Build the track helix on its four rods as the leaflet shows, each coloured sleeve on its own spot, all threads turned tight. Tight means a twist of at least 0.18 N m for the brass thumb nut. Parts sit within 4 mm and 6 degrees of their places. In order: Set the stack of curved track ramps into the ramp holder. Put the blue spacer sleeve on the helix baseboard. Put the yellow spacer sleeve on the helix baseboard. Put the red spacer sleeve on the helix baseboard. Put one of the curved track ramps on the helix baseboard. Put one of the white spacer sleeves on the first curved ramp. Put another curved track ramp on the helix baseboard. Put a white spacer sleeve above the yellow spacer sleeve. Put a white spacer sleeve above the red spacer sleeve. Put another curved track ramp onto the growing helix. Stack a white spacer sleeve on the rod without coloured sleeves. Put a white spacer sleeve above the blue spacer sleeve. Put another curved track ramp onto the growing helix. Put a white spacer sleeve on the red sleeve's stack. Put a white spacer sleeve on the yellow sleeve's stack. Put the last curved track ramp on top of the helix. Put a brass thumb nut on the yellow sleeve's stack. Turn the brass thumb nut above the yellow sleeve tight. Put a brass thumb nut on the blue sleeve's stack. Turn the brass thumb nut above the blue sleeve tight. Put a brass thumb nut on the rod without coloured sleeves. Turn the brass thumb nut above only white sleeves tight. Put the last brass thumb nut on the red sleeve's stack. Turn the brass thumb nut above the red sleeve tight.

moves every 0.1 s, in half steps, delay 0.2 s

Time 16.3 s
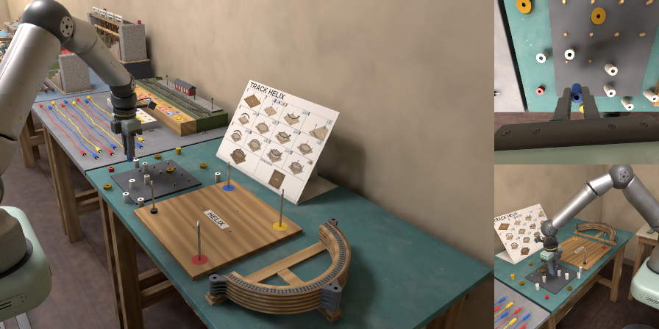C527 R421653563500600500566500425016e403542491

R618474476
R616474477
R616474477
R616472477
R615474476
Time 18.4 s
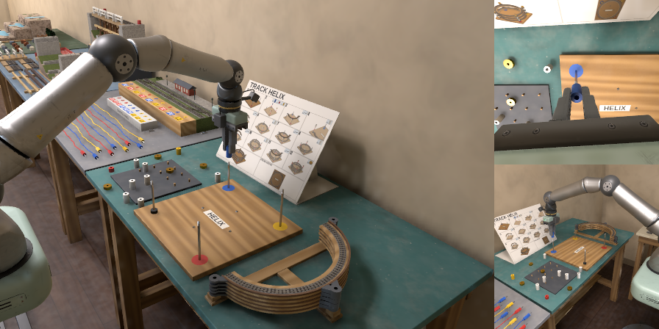C527 R495642548500600500566500425016e435559485

R500524500
R500532500
R500552500
R500572500
R500574500
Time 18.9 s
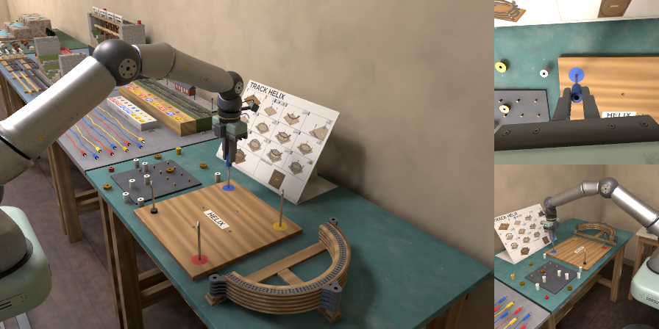C527 R495652548500600500566500425016e436562486

R501564499
R500548500
R500530500
R500514500
hold
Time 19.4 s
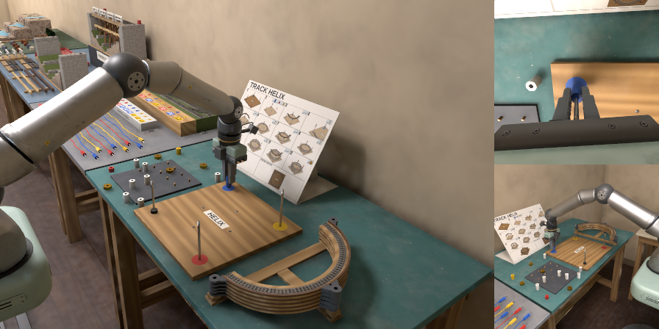C527 R495666548500600500566500425016e439568488

hold
R500500500501500501520
hold
hold
hold
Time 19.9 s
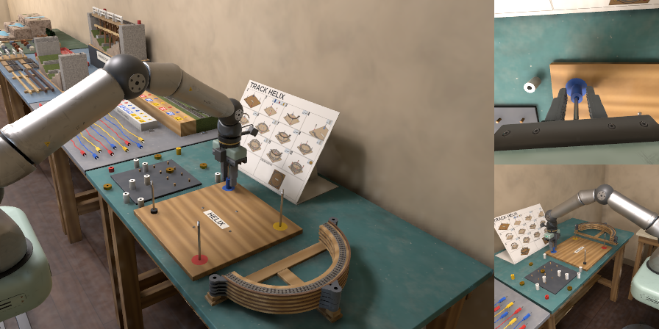C527 R495668548500600501566501425036e439569488

R500496500
R500480500
R500458500
R500432500
R497416503500502500500
R487424515497516503500
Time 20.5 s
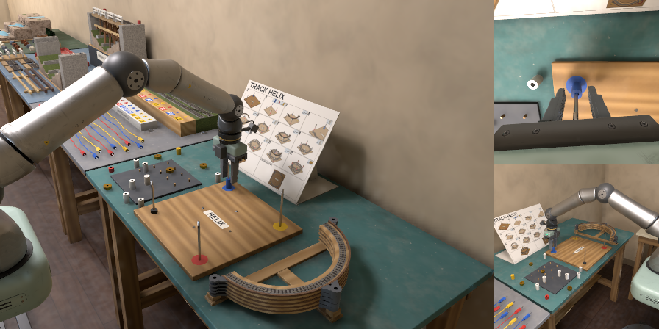C527 R495661548500600501566501425036e438565487

R472444534495534506503
R453472560494556510500
R435494579494576513500
R426510589494586516500
R425518594497590519500
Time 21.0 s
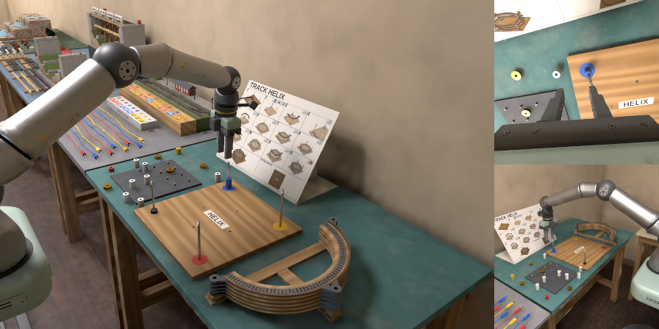C527 R487646558494600498538501407039e432567494

R425522597503592518500
R427524598505590518500
R428524599507590517500
R431524599511590515500
R431522599513590512500
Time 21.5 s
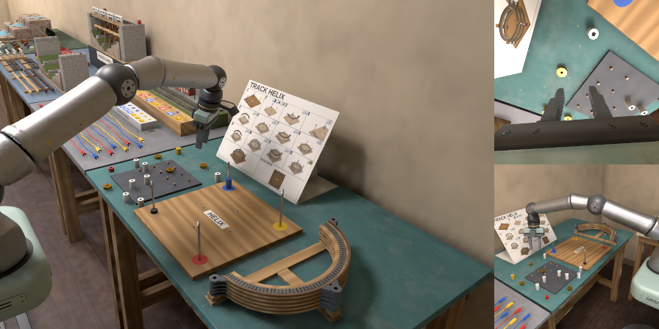C527 R468650581480598509462500407039e428579504

R435520597515590510500
R443524591515584508500
R452522578514572505500
R469526550511546502500
R486530525507524498500
